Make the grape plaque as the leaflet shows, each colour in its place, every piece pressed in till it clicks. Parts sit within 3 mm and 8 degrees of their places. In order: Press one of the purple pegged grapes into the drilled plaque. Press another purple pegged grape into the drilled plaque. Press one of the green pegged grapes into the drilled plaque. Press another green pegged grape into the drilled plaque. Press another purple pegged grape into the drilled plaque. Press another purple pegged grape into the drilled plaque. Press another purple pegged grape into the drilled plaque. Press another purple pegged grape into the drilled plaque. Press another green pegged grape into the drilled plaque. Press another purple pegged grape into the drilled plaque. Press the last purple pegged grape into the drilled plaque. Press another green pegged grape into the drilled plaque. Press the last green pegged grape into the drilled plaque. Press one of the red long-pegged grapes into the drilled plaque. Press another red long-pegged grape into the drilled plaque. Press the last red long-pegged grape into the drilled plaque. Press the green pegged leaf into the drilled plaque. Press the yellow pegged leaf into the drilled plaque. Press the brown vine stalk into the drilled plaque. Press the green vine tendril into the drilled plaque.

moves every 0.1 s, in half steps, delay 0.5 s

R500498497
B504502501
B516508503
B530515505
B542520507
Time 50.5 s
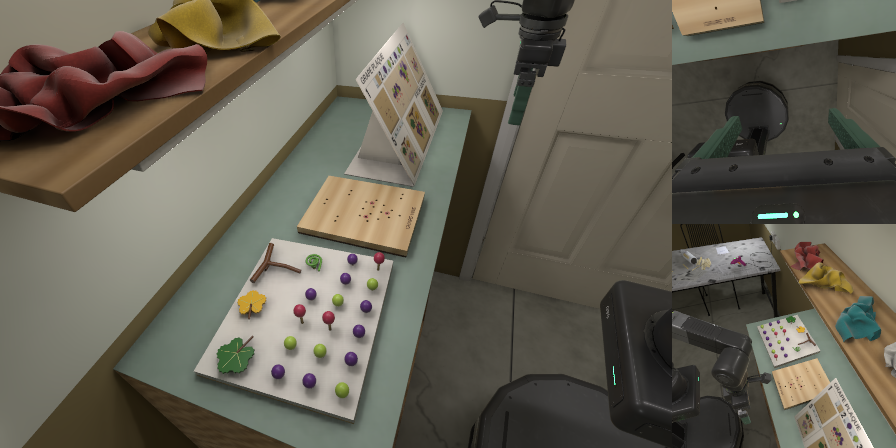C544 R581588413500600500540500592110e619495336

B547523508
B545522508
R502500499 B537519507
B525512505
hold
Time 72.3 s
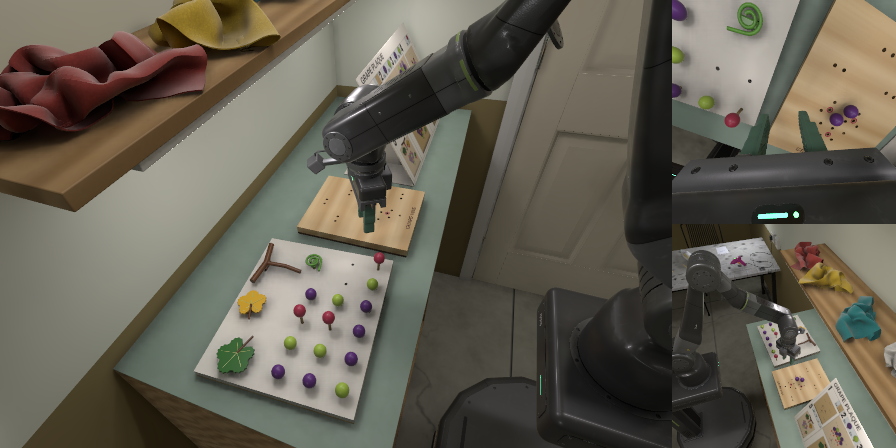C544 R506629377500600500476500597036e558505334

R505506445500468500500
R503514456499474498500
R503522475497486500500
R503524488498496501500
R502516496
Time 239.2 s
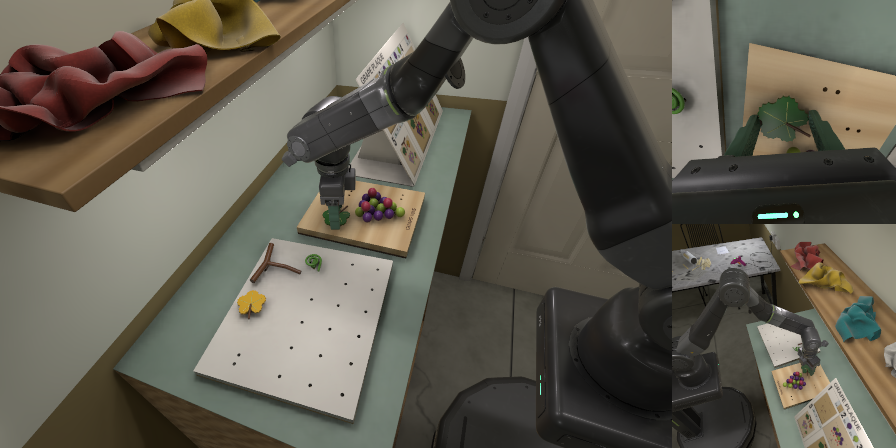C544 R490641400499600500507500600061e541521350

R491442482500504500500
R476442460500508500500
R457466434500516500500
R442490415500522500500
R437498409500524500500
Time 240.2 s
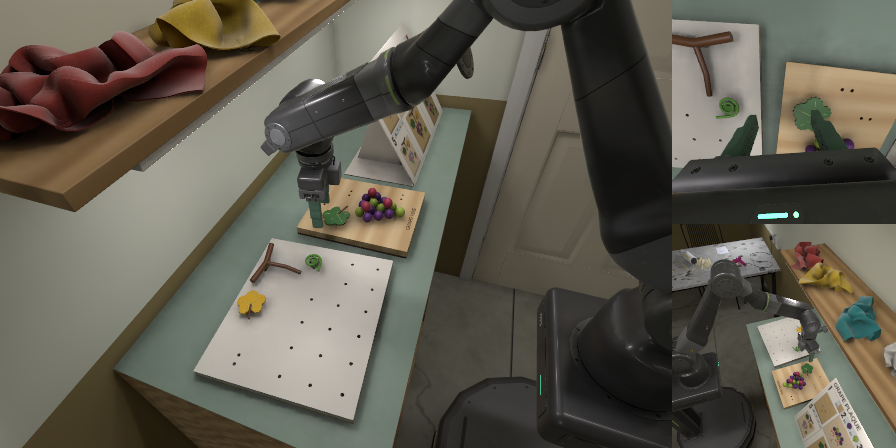C544 R482629387499600500518500598066e542516341

R441498411500522500500
R445504419500522500500
R453516432498518501500
R469526455498512501500
R488528479
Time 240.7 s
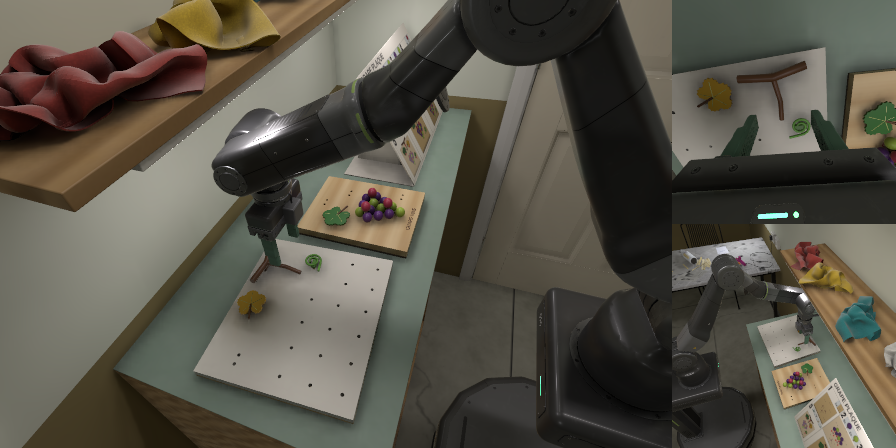C544 R465629363500600500538500592066e535519329

R498520494
hold
hold
R503498500
hold
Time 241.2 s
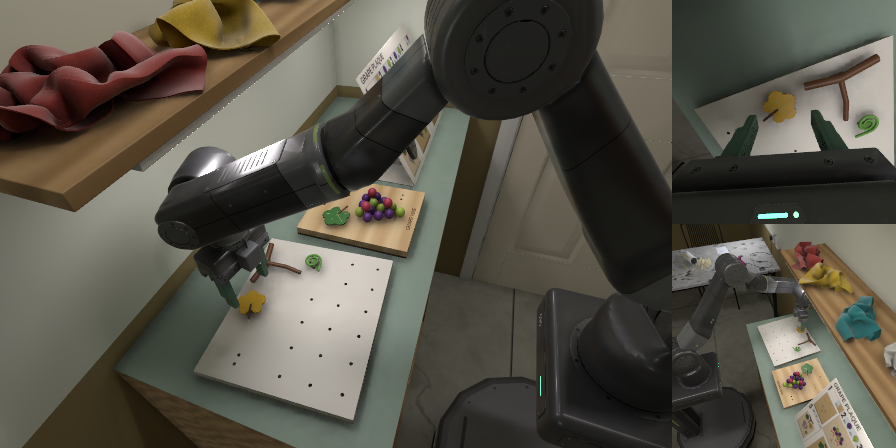C544 R452632344500600500554500584066e527525320

hold
hold
R503500503
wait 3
R502504499
R502512499500502500500
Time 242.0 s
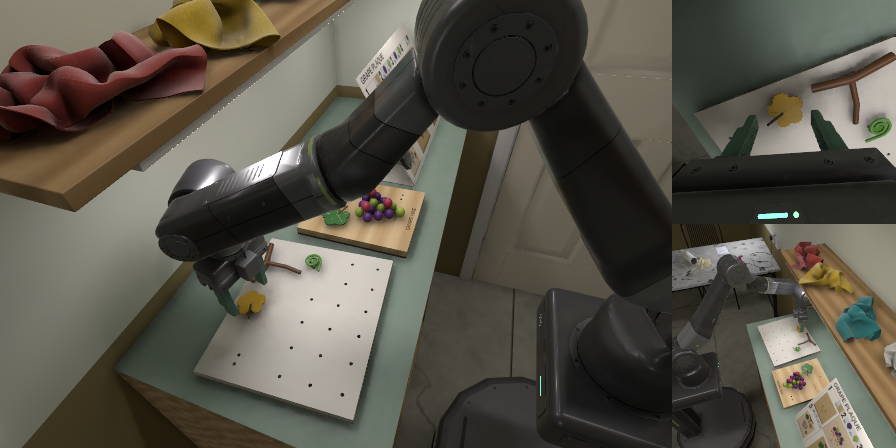C544 R451635343500600500554500584066e526526320

R503520500
R503524500500502500500
R503520500
R503516500
hold
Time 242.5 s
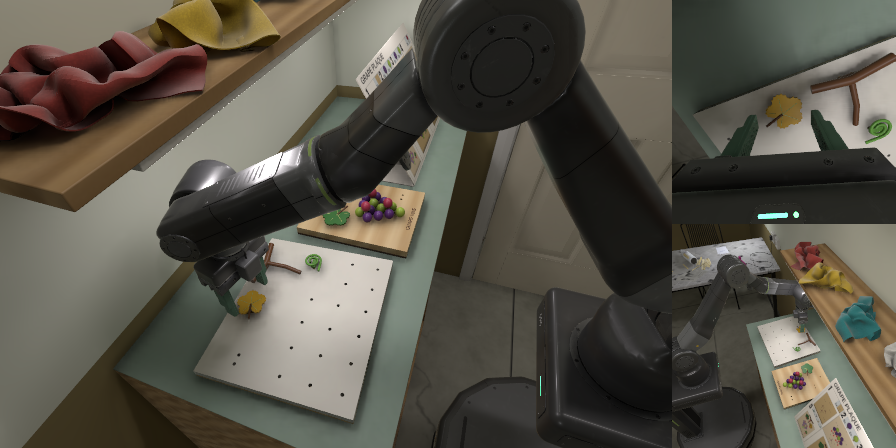C544 R451636343500600500555500584066e525527320

hold
hold
R502498499500500500460
R500498500500500500460
R501498502500500500460
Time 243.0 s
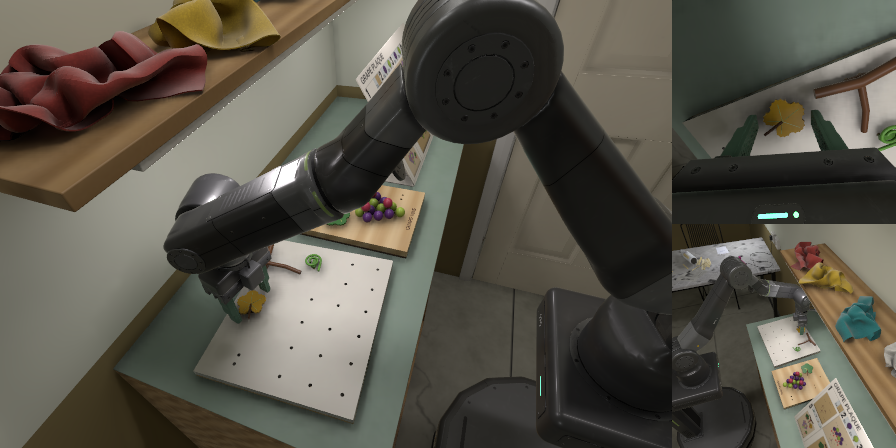C544 R451641343500600500555500583066e523529320

hold
R503498500500500500460
R502498499500500500490
R502496499500500500490
R503490500498500501490
R503480500
